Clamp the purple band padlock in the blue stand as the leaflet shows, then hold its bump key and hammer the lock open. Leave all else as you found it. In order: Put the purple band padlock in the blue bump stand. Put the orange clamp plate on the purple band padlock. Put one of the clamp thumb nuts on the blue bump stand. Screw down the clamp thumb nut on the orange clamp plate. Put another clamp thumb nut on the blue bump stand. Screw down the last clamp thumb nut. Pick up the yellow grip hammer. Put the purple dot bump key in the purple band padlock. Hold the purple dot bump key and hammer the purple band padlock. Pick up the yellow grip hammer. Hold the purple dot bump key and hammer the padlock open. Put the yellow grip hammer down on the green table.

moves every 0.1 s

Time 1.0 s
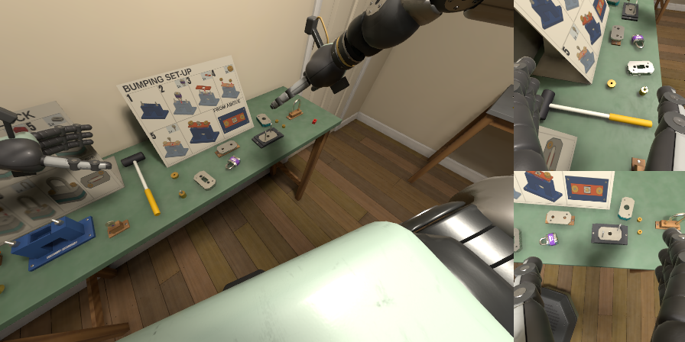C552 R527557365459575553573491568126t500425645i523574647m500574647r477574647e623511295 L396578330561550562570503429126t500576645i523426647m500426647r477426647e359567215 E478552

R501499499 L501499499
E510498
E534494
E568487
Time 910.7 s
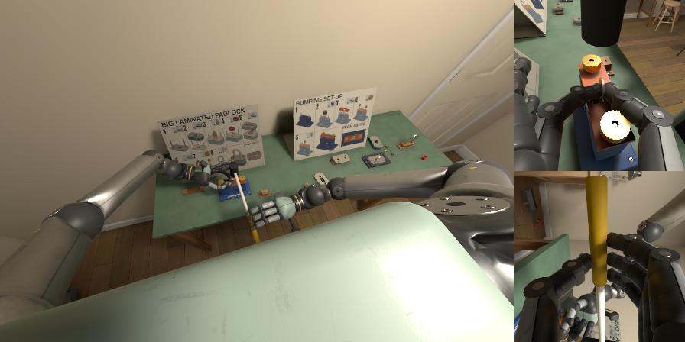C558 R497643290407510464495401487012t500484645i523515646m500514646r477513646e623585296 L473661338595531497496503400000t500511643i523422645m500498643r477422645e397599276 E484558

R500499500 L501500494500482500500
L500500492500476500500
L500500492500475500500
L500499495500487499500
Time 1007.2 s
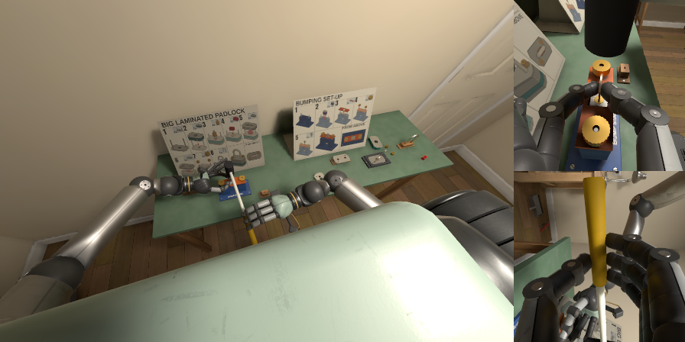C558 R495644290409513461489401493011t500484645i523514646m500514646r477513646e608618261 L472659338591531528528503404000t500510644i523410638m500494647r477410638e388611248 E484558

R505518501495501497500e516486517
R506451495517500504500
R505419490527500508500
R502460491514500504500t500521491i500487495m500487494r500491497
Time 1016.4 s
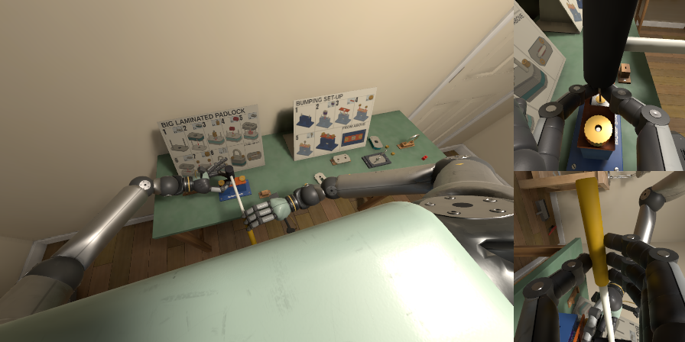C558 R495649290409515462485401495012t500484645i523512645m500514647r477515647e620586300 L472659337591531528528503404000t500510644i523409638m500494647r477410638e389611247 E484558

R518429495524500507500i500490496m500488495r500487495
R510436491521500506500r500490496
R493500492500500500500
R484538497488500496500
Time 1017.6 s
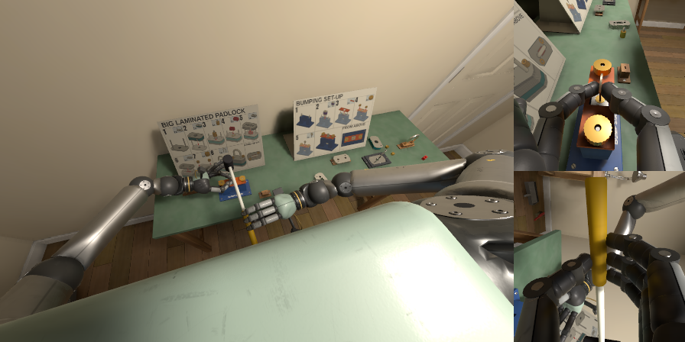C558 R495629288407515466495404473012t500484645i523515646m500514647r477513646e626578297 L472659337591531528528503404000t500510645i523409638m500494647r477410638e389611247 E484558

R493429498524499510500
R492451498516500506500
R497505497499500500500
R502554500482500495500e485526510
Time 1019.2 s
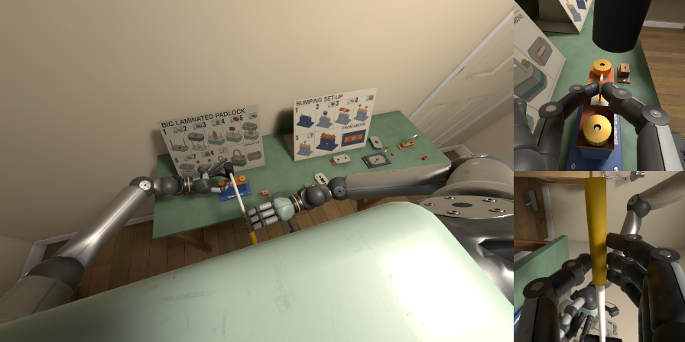C558 R496640288408513464492401485011t500484645i523515646m500514647r477513646e624582298 L472659337591531528528503404000t500510645i523409638m500494647r477410638e389611248 E484558

hold
R499476500508501502500
R498450499517502505500
R494432498523502508500
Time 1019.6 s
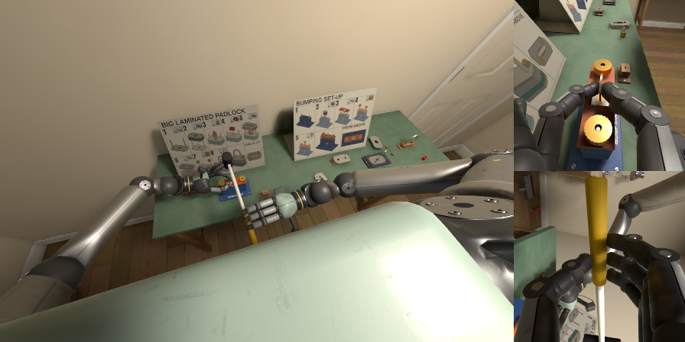C558 R495626288406514468496405470011t500484645i523515646m500514647r477513646e628576296 L472659337591531528528503404000t500510645i523409638m500494647r477410638e389611247 E484558

R491432498523500509500
R495478497507500503500
R500536498488500496500e490517508
R503577503475500492500t500521490r500489496e479536513 Lt500497499m500504499
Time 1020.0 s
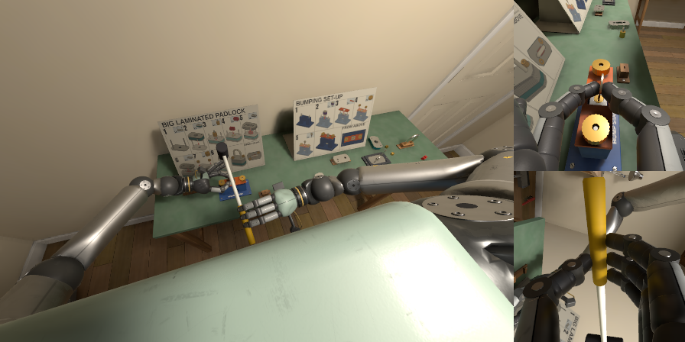C558 R494625288406513468497405469011t500484645i523514646m500514647r477514647e629573297 L472659338591531528528503404000t500510645i523409638m500494647r477410638e389611248 E484558

R504596509469500490500e470548514
R507589508471500490500
R519517503494500498500
R531437498521500506500i500492497m500487494r500485494
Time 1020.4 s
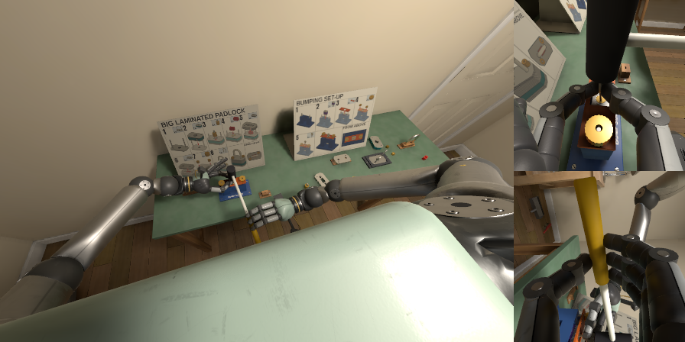C558 R500644290407512465491401491012t500484645i523514646m500514647r477513647e622586298 L473659337591531528528503404000t500510645i523409638m500494647r477410638e389611246 E484558

R524425494525500507500
R491483490506500502500i500487495r500491496
R469526492491500498500
R475525497491500497500
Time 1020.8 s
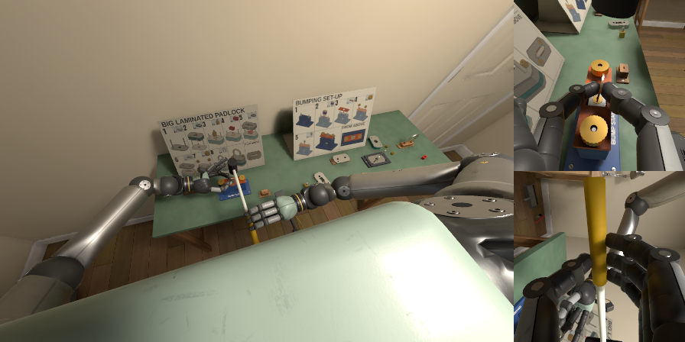C558 R496638289407512466492401485011t500484645i523514646m500514647r477513646e626579298 L472659338591531528528503404000t500510645i523409638m500494647r477410638e388611248 E484558

R492508500
hold
hold
hold
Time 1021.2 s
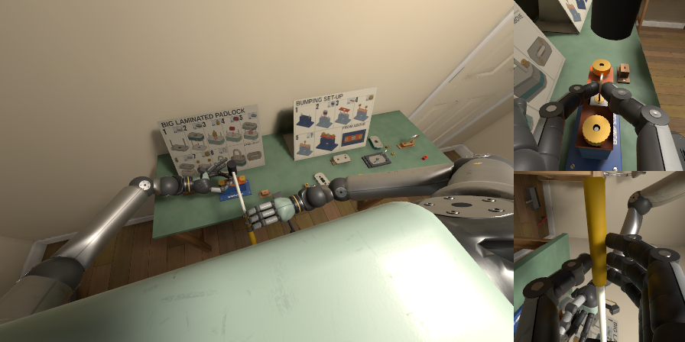C558 R496639288407513466491401485011t500484645i523514646m500514647r477513646e624581298 L472659337591531528528503404000t500510645i523409638m500494647r477410638e388611248 E484558

R501476499507498504500
R500450499515496508500
R495432499521496509500e513468499
R491435499521498508500e511472499
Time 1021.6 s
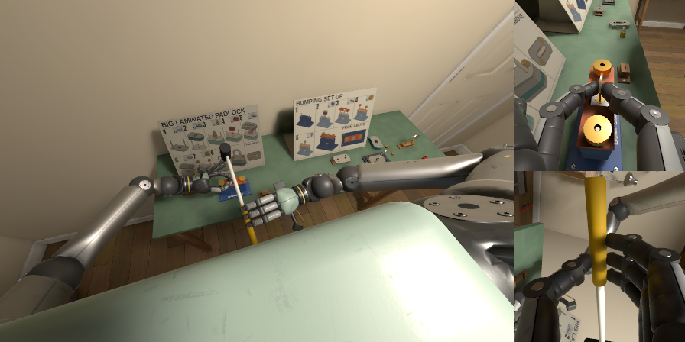C558 R495617288407512465502407463011t500484645i523514646m500514646r477513646e628573297 L472659337591531528528503404000t500510645i523409638m500494647r477410638e389611247 E484558

R494481497507500503500e501494502 Lm500505498
R500539496488500496500
R503578503475500492500i500489496r500488496
R505596509469500490500
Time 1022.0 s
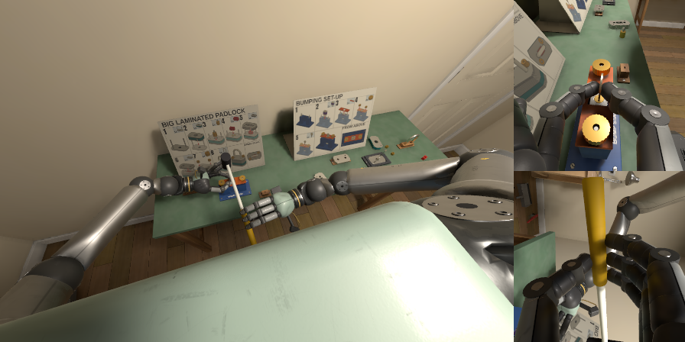C558 R495637289408510462496401484011t500484645i523514646m500514646r477513646e625579300 L472659338591531528528503404000t500510645i523409638m500494647r477410638e389611248 E484558

R506592509470500489500
R518525504492500496500
R533449500517501505500i500494497r500483493
R534418496526501508500
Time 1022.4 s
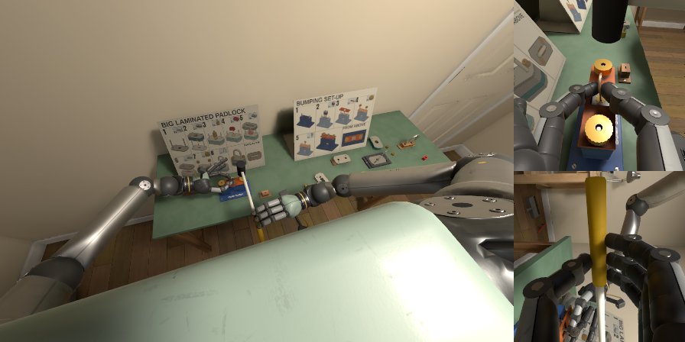C558 R505638291408511463495401485012t500484645i523514646m500514646r477512646e625580297 L473659337591531528528503404000t500510645i523409638m500494647r477410638e389611247 E484558

R500464491511500503500i500489496r500490496e511478497
R466519490494499498500
R466527495491499498500
R486511499
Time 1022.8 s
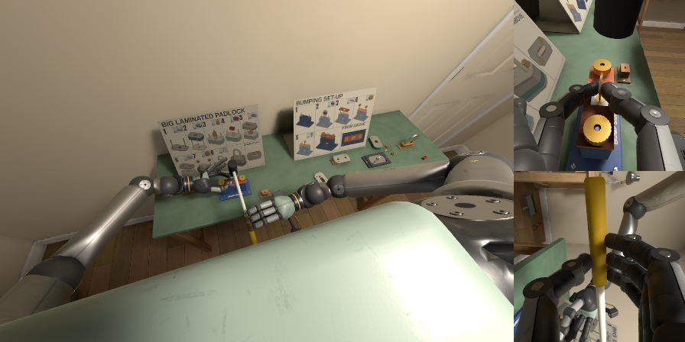C558 R496639288408510461494401488012t500484645i523514645m500514646r477513646e624582299 L472659338591530528528503404000t500510645i523409638m500494647r477410638e389611247 E484558

hold
hold
hold
hold
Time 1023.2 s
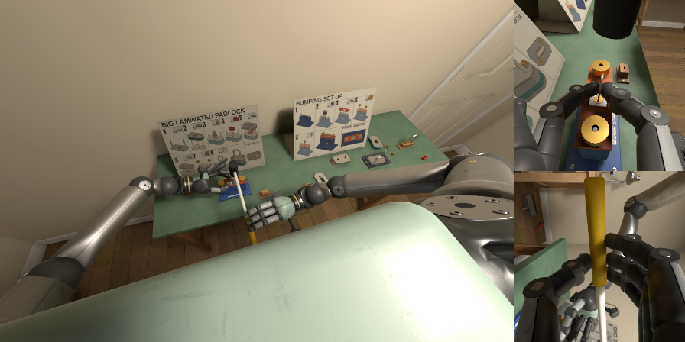C558 R496639288408510462494401488012t500484645i523514645m500514646r477513646e623582300 L472659337591531528528503404000t500510645i523409638m500494647r477410638e388611248 E484558

R508499503
R519499505
R529499506
R535499507
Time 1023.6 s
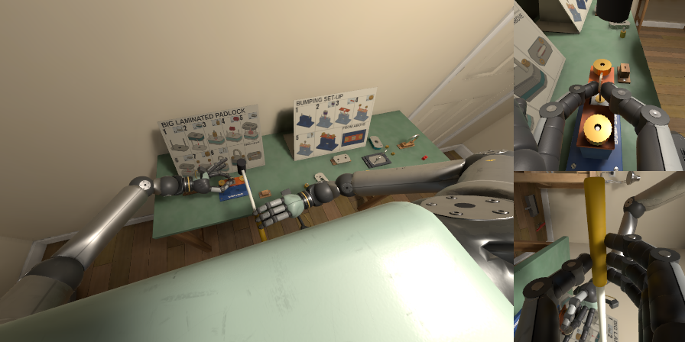C558 R506639291408510462494401488012t500484645i523514645m500514646r477513646e627577297 L472659337591531528528503404000t500510645i523409638m500494647r477410638e389611247 E484558

R538502512
R540506517500499500500
R541510521499499500500
R541512524498498500500
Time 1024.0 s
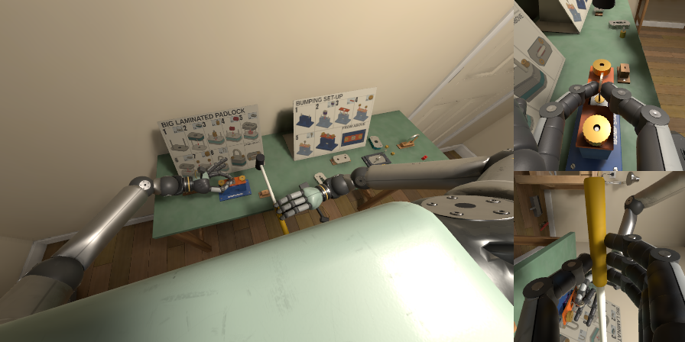C558 R524643299409510461494401489011t500484645i523514645m500514646r477513646e631570294 L472659337591531528528503404000t500510645i523409638m500494647r477410638e388611248 E484558

R540514524498498499500
R539514525498498500500
R538513524498498500500 Lm500506497
R539514525
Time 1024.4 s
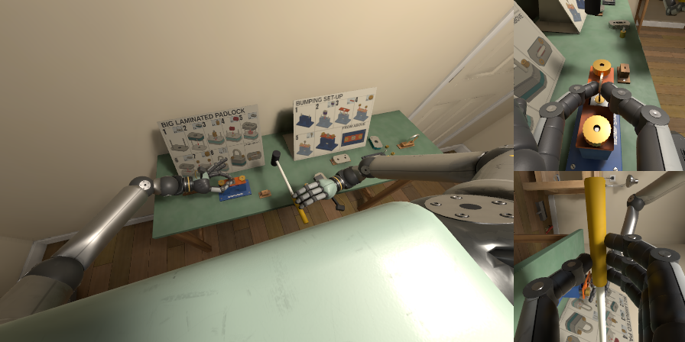C558 R541649310410509458493401493011t500484645i523514645m500514646r477513646e630571296 L472659337591531528528503404000t500510645i523409638m500494647r477410638e388611248 E484558

R536514527499499500500
R532514530497499499500
R518512537496500499500
R504511545496501499500
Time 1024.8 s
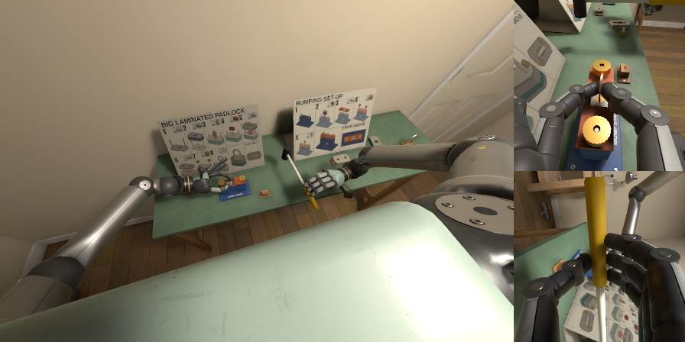C558 R553655325410508458492400498011t500484645i523514645m500514646r477513646e622574305 L472659337591531528528503404000t500510645i523409638m500494647r477410638e388611247 E484558

R495510547495502498500
R491510548495503498500e466519525
R490510547495503498500i500490497r500489495
R490511544496503496500
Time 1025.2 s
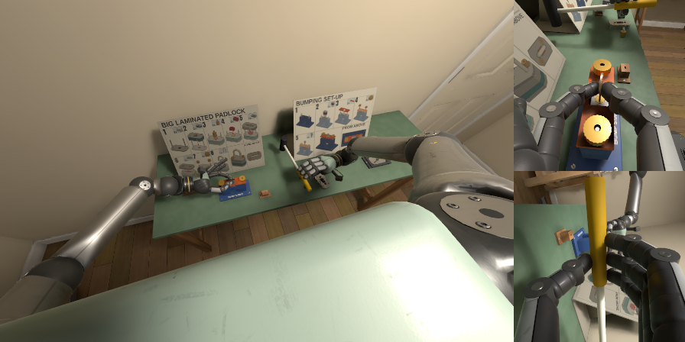C558 R550659347408507461489401507011t500484645i523514645m500514646r477513646e608583316 L472659337591531528528503404000t500510645i523409638m500494647r477410638e388611247 E484558

R489515533499502491500
R489518520503500486500
R490517507508499483500
R491514499510499482500
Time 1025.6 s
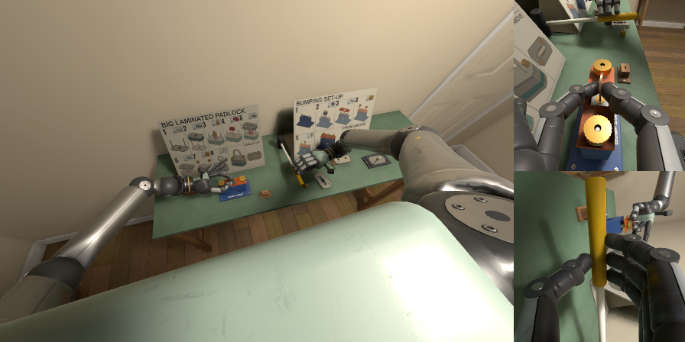C558 R547668354412529462469405501011t500484645i523514646m500514646r477513646e601583321 L472659337591531528528503404000t500510645i523409638m500494647r477410638e389611247 E484558

R493511496511499483500
R493509496512499483500
R493508496512499482500
R492507497511499482500
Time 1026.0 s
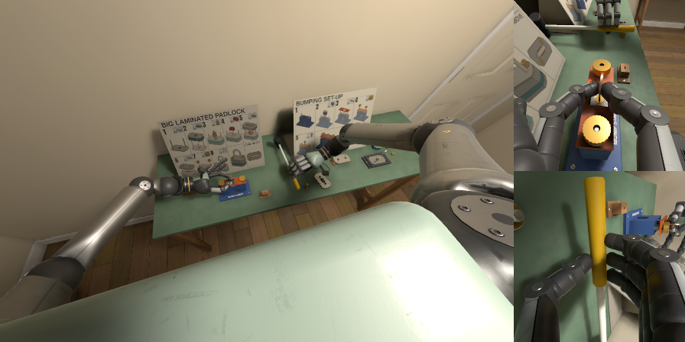C558 R544673353424556468445417486011t500484645i523514646m500514646r477513646e609575319 L472659337591531528528503404000t500510645i523409638m500494647r477410638e388611247 E484558

R492507497510499482500
R491505497510500482500
R491505496510501481500
R492505496509501481500
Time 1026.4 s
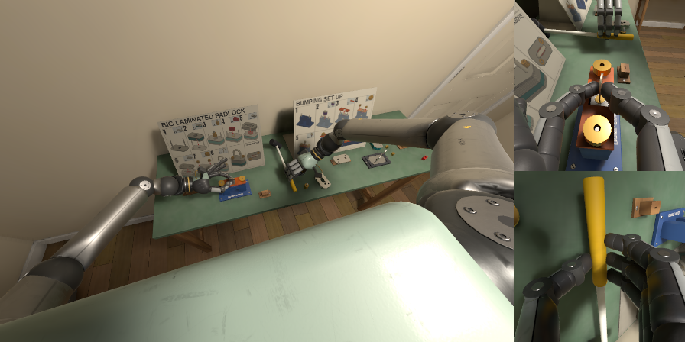C558 R541677352442578477425438476011t500484645i523514645m500514646r477513646e613570317 L472659337591531528528503404000t500510645i523409638m500494647r477410638e389611247 E484558

R492503497507501481500
R491502497506501481500
R491503497506501481500
R492503497505501481500
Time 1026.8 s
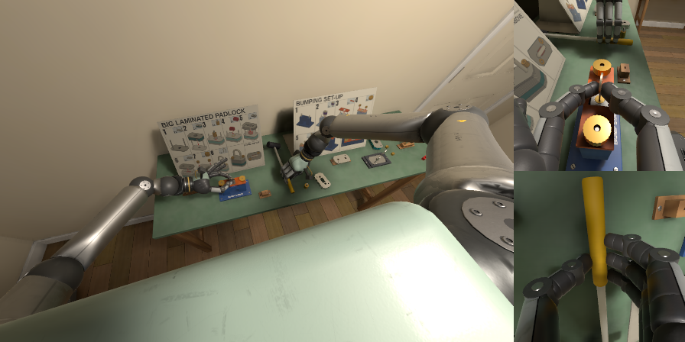C558 R538679352467593485411464473011t500484645i523513645m500514646r477514646e610568321 L472659337591531528528503404000t500510645i523409638m500494647r477410638e389611247 E484558

R493501497504501482500e474498520
R493501497504500483500e472497520
R494500498503500485500
R496500498502501487500
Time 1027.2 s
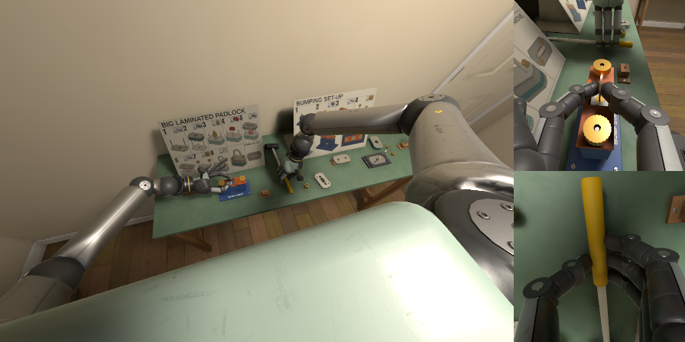C558 R536679351490599490405488472011t500484645i523513645m500514646r477514646e599567328 L473659337591531528528503404000t500510645i523409638m500494647r477410638e389611247 E484558

R497500498502501488500
R497500498502500490500
R497499498502500492500
R497499498501500494500
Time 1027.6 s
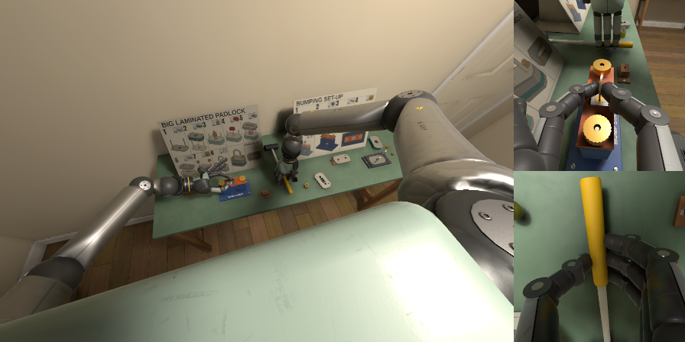C558 R535680351504600492404502473011t500484645i523513645m500514646r477514646e591568332 L473659337591531528528503404000t500510645i523409638m500494647r477410638e389611247 E484558

hold
R500499499500500499500i500492498r500487495
hold
hold
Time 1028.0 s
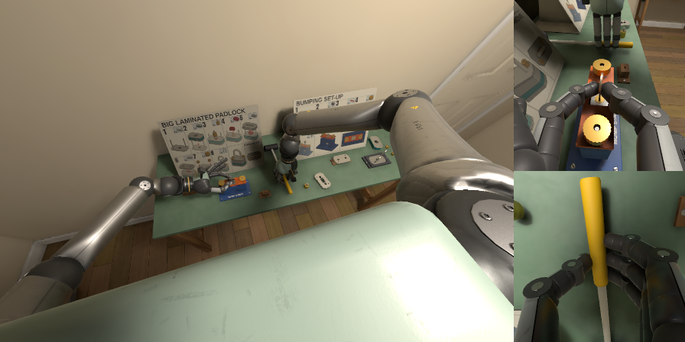C558 R535680351506599492404504473011t500484645i523513646m500514646r477514646e588568333 L472659337591531528528503404000t500510645i523409638m500494647r477410638e389611247 E484558

R500501499501502501500
R500503499502503502500
R500504499503503502500
R500502500503502502500
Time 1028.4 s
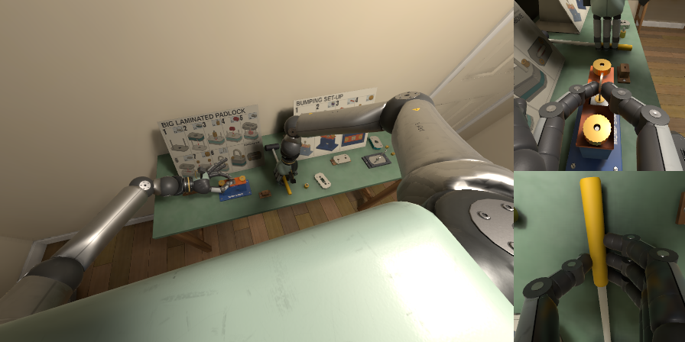C558 R535681351503600494403502476012t500484645i523513646m500514646r477514646e590569332 L472659337591531528528503404000t500510645i523409638m500494647r477410638e389611247 E484558

R500501500
hold
R500499499500501500500
hold
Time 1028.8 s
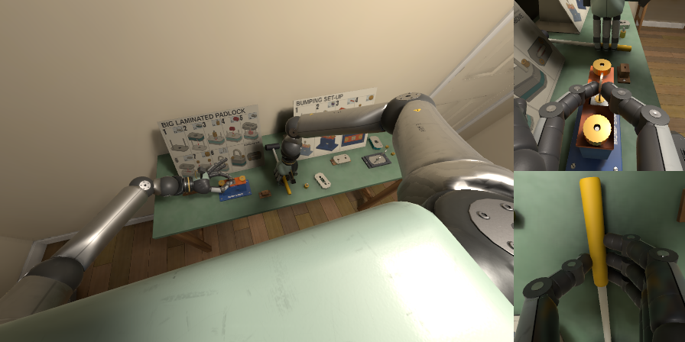C558 R535682351503600495403502478012t500484645i523513646m500514646r477514646e591569332 L472659337591531528528503404000t500510645i523409638m500494647r477410638e389611247 E484558

hold
hold
hold
R500499498
hold
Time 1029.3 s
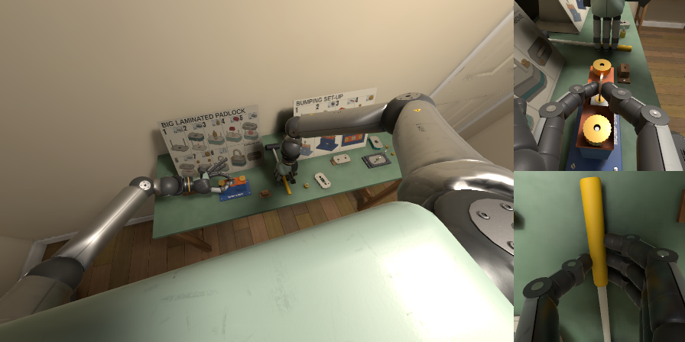C558 R535682351503600495403502478012t500484645i523513646m500514646r477514646e590569332 L472659337591531528528503404000t500510645i523409638m500494647r477410638e389611247 E484558

hold
hold
Rt500511496i500496499m500493498r500493498
Rt500499500i500499500m500499500r500499500
Ri500501500m500501500r500501500
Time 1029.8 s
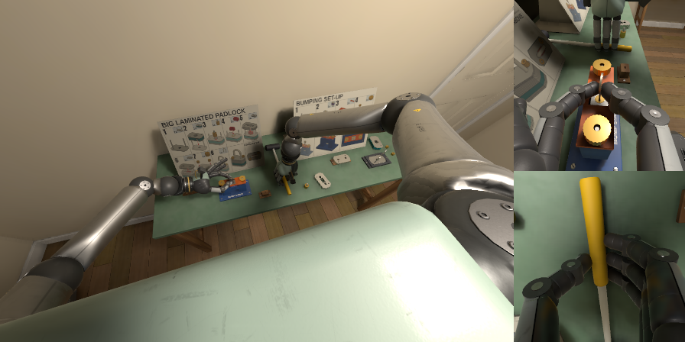C558 R535682351503600495403502478014t500483645i523514646m500515647r477515647e591569332 L472659337591531528528503404000t500510645i523409638m500494647r477410638e389611247 E484558

hold
Rt500500499i500501499m500501499r500501499
Rt500499500i500501500
Rt500495500i500505500m500505500r500505500
Rt500491500i500508501m500508500r500508500
Rt500493500
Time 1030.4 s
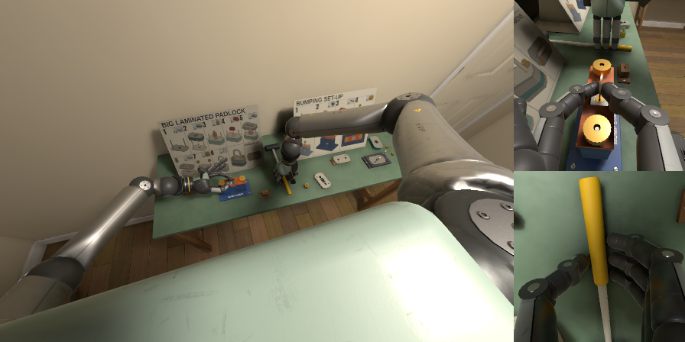C558 R535682351503600495403502478023t500478645i523519646m500520646r477520647e591569332 L472659337591531528528503404000t500510645i523409638m500494647r477410638e389611247 E484558

Rt500496500i500505500r500504500
Ri500503500
hold
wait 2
R500496499
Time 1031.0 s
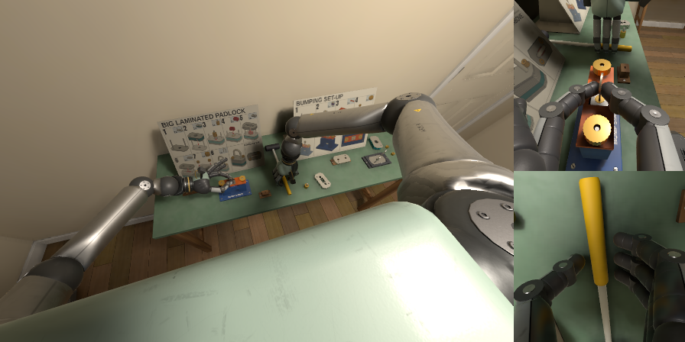C558 R535682351503600495403502478031t500474645i523524646m500524646r477524647e591569332 L472659337591531528528503404000t500510645i523409638m500494647r477410638e389611247 E484558

R500490499
R501489499
R501494499
hold
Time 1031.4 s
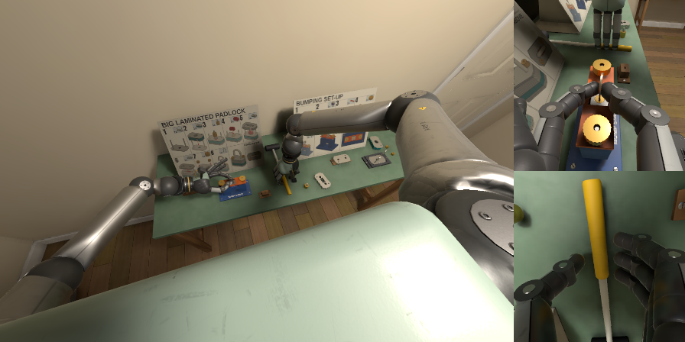C558 R535678351503600495403502478031t500474645i523524646m500524646r477524647e592567332 L472659337591531528528503404000t500510645i523409638m500494647r477410638e389611247 E484558

hold
hold
hold
R500501498502499501500t500502500i500499500m500499500r500498500
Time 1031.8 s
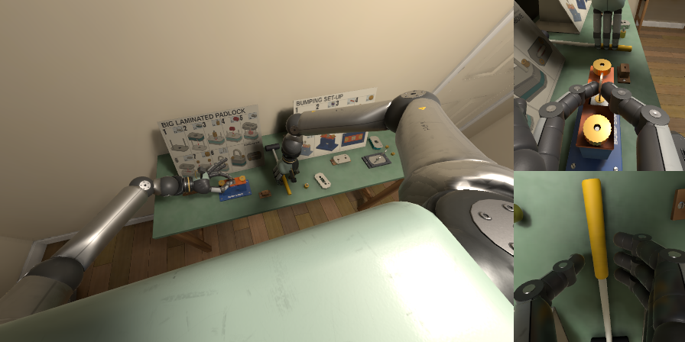C558 R535678351503600495403502478031t500474645i523524646m500524646r477524647e592567332 L472659337591531528528503404000t500510645i523409638m500494647r477410638e389611247 E484558

R500502498505498502500r500499500
R501503498506498502500t500506498i500497499m500497499r500497499
R501503498506499502500t500501500i500501500m500501500r500500501
R501506498504499502500t500504499i500499500m500499500r500498500
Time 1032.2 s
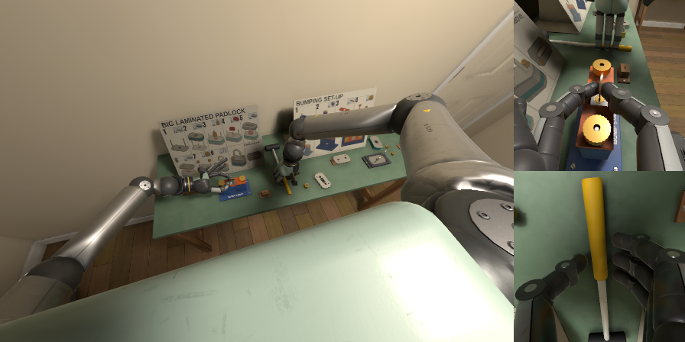C558 R535680351500600503403501475026t500478644i523522646m500522646r477522646e595568330 L472659337591531528528503404000t500510645i523409638m500494647r477410638e389611247 E484558

R500509498502499501500t500499501i500500501m500500501r500500501
Rt500501500r500499499
R500501500t500498501i500499500m500499500r500500499
Rr500500499
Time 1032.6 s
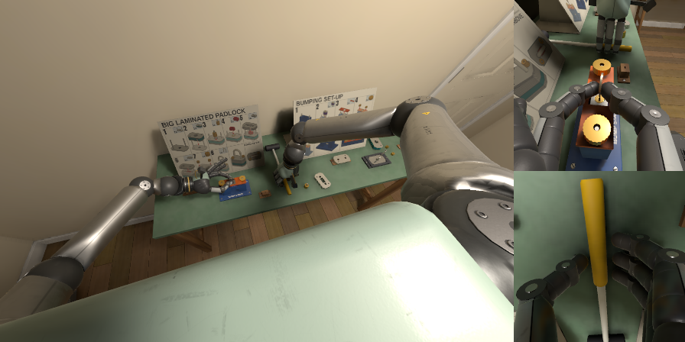C558 R535682351499600504403500475026t500478645i523522646m500522647r477521646e596569330 L472659337591531528528503404000t500510645i523409638m500494647r477410638e389611247 E484558

Rr500500501
Rt500502500i500499501m500498500r500500501
Rt500505500i500496500m500495500r500496500
Rr500495500
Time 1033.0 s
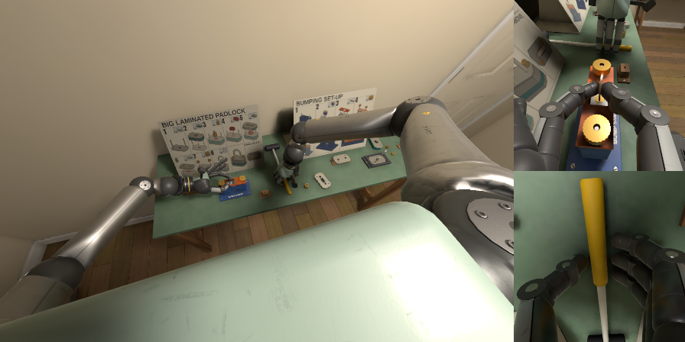C558 R535682351499600504403500475023t500479645i523521646m500520646r477521647e596569330 L472659337591531528528503404000t500510645i523409638m500494647r477410638e389611247 E484558

Rt500505500i500495500m500495500r500495500
Rt500505500m500495500r500495500
Rt500505500i500496500m500495500r500495500
R501501499501500500500t500501500i500496500m500500499r500495500
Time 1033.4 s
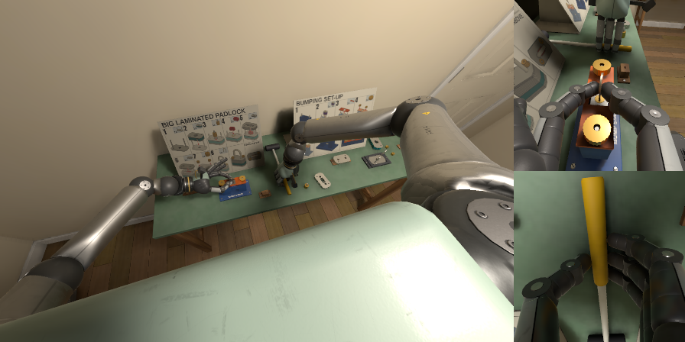C558 R535682351499600504403500475015t500483645i523517646m500516647r477516647e596569330 L472659337591531528528503404000t500510645i523409638m500494647r477410638e389611247 E484558

Ri500496501m500501500r500500499
Rt500502499i500501500m500498499r500498499
R501501499t500511496i500497499m500494499r500494498
Rt500519492i500493498m500489497r500489497
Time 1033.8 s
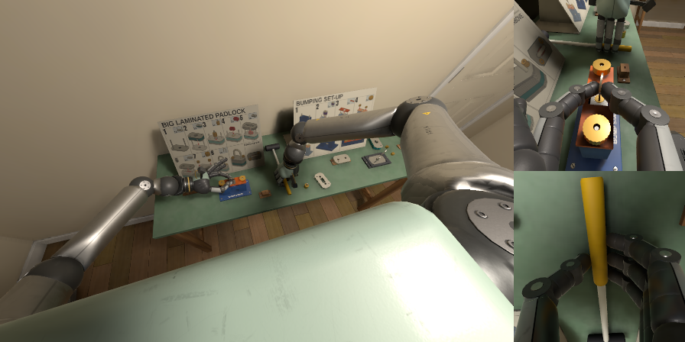C558 R535682351499600505403500475014t500483645i523516646m500515647r477515647e596569330 L472659337591531528528503404000t500510645i523409638m500494647r477410638e389611247 E484558

Rt500524488i500489496m500487495r500486495
Ri500489496
Ri500489496m500487495
Rt500522489
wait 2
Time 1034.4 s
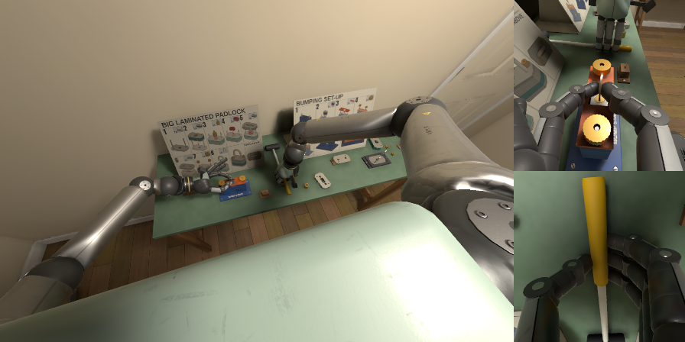C558 R535682351499600505403500475012t500485644i523515646m500515647r477514647e596569330 L472659337591531528528503404000t500510645i523409638m500494647r477410638e389611247 E484558

R503498500499500503500
R504496500498499507500
R504495501498499511500
R504496500498500513500
